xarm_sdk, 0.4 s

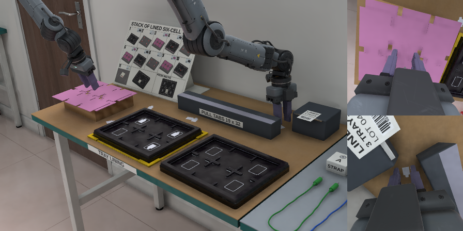R 504 -337 35, -5 -13 -99, -94 33 0, 27. L 197 346 106, 34 3 -94, 5 -100 -1, 38. Base. Camera -727 -1087 732, 62 66 -42, 70 -71 -7
right.set_servo_cartesian([503.8, -337.2, 35.0, 179.7, -8.1, -109.5])
right.set_gripper_position(248)
left.set_servo_cartesian([197.1, 346.2, 105.5, -179.3, -19.8, 2.8])
left.set_gripper_position(346)
base.move(0.0, 0.0, 0.0)

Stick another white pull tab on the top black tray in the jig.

right.set_servo_cartesian([503.8, -337.1, 22.3, 179.8, -8.0, -110.0])
left.set_servo_cartesian([196.9, 346.3, 105.5, -179.3, -19.8, 2.8])
